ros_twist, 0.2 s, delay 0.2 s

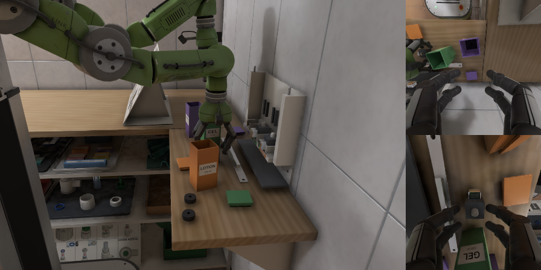R 478 60 35, 0 4 -100, -100 1 0, 46, tips 18 -31 147, 18 31 147, -18 31 146, -18 -31 147. L 488 254 214, 11 0 -99, 1 100 0, 46, tips 18 31 147, 18 -31 147, -18 -31 147, -18 31 147. Base. Camera 344 -684 404, 12 91 -40, 99 -12 2

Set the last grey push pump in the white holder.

right_twist: {linear: {x: -0.003, y: -0.016, z: 0.104}, angular: {x: -0.02, y: 0.00, z: 0.00}}
right_gripper: {position: 0.046}
right_thumb: {thumb_x: 0.000, thumb_y: 0.000, thumb_z: 0.000}
right_index: {index_x: 0.000, index_y: 0.000, index_z: 0.000}
right_middle: {middle_x: 0.000, middle_y: 0.000, middle_z: 0.000}
right_ring: {ring_x: 0.000, ring_y: 0.000, ring_z: 0.000}
left_twist: {linear: {x: 0.000, y: 0.000, z: 0.000}, angular: {x: 0.00, y: 0.00, z: 0.00}}
left_gripper: {position: 0.047}
left_thumb: {thumb_x: 0.000, thumb_y: 0.000, thumb_z: 0.000}
left_index: {index_x: 0.000, index_y: 0.000, index_z: 0.000}
left_middle: {middle_x: 0.000, middle_y: 0.000, middle_z: 0.000}
left_ring: {ring_x: 0.000, ring_y: 0.000, ring_z: 0.000}
cmd_vel: {linear: {x: 0.000, y: 0.000}, angular: {z: 0.00}}
